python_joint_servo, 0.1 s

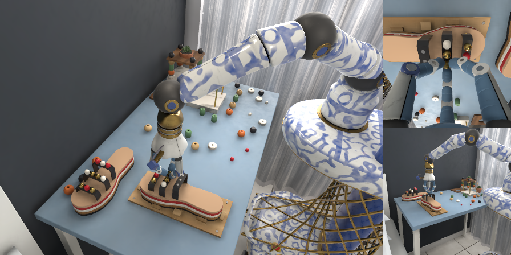R joints -57 58 -22 66 21 60 61, 472 429 892, 0 0 -100, 90 -44 0, 9, tips 0 -14 146, 10 6 146, -11 6 146. Torso joints 564. Base. Camera 228 874 1490, 29 -70 -65, -90 -43 6
arm.servo_j([-1.002, 1.010, -0.380, 1.145, 0.375, 1.050, 1.058])
arm.gripper.move(0.009)
arm.move_thumb(0.000, -0.014, 0.146)
arm.move_index(0.010, 0.006, 0.146)
arm.move_middle(-0.011, 0.006, 0.146)
torso.move(0.564)
base.move(0.000, 0.000, 0.000)

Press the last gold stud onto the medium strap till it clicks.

arm.servo_j([-1.001, 1.018, -0.377, 1.148, 0.377, 1.037, 1.057])
arm.gripper.move(0.000)
arm.move_thumb(0.000, -0.011, 0.145)
arm.move_index(0.007, 0.004, 0.144)
arm.move_middle(-0.008, 0.003, 0.144)
